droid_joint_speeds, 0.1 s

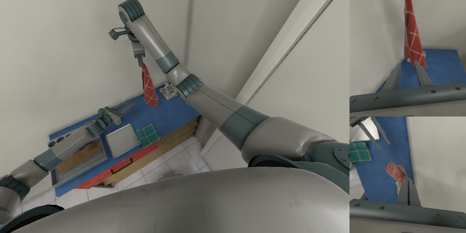R joints 62 -10 -29 73 19 -113 123, 756 44 1181, 30 8 -95, 95 5 30, 2. L joints 27 46 -58 95 -10 1 -122, 669 166 968, 71 -66 -24, -68 -73 1, 41. Torso joints 897. Base. Head -12 58. Camera 124 -11 1607, 51 -11 -85, -21 -98 0

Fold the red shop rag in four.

[0.00, 0.00, 0.00, 0.00, 0.00, 0.00, 0.00, 1.00, -0.43, -0.59, 0.59, 0.06, -0.41, -0.58, -0.14, 0.68, 0.000, 0.000, 0.000, 0.00, 0.00, 0.00]
